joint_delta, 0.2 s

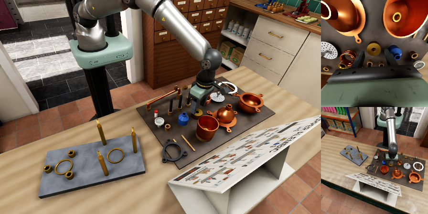R joints -20 62 4 59 -4 60 9, 670 257 66, -1 0 -100, 27 -96 0, 59. Torso joints 583. Base. Camera 1053 -181 588, -61 39 -69, 51 86 4

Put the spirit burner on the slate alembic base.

R500499500503500495501500
